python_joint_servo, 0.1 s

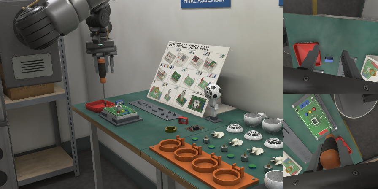R joints 114 -13 -97 112 -69 17 136, 331 77 203, -1 0 -100, -99 16 1, 29. L joints 114 47 -119 131 -71 5 80, 411 310 152, 0 0 -100, 100 0 0, 48. Torso joints 725. Base. Camera -32 -1339 469, 34 91 -25, 93 -37 -6
right.servo_j([1.988, -0.233, -1.691, 1.948, -1.209, 0.301, 2.374])
right.gripper.move(0.029)
left.servo_j([1.986, 0.822, -2.076, 2.279, -1.244, 0.087, 1.403])
left.gripper.move(0.048)
torso.move(0.725)
base.move(0.000, 0.000, 0.000)

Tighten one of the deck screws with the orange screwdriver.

right.servo_j([2.018, -0.238, -1.719, 1.949, -1.166, 0.317, 1.835])
right.gripper.move(0.021)
